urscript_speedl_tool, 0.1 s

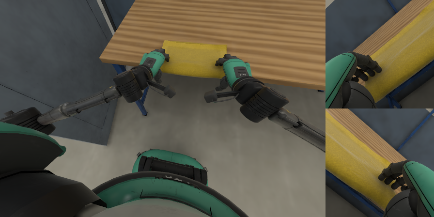R 199 347 290, 3 88 48, 4 -48 88, 79, tips 15 1 124, 21 95 125, 4 96 125, -13 93 122, -27 92 108. L -20 345 332, 17 88 45, -31 48 -82, 78, tips 15 -1 125, 21 -93 125, 4 -95 125, -13 -92 121, -27 -92 108. Base. Head 12 50. Camera 347, -5 91 41, 100 6 0

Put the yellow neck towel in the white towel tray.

speedl(in_tool([0.003, -0.003, 0.018, -0.42, -0.04, 0.00]), a=5) # right
rq_move(52) # right
set_thumb([0.000, 0.000, 0.000]) # right
set_index([0.000, -0.013, 0.005]) # right
set_middle([0.000, 0.000, 0.000]) # right
set_ring([0.000, 0.000, 0.000]) # right
set_little([0.000, 0.000, 0.000]) # right
speedl(in_tool([0.001, 0.010, 0.015, 0.42, -0.01, 0.01]), a=5) # left
rq_move(54) # left
set_thumb([0.000, 0.000, 0.000]) # left
set_index([0.000, 0.000, 0.000]) # left
set_middle([0.000, 0.012, 0.000]) # left
set_ring([0.000, 0.000, 0.000]) # left
set_little([0.000, 0.000, 0.000]) # left
set_base([0.000, 0.000, 0.00])
set_head([0.00, 0.00])
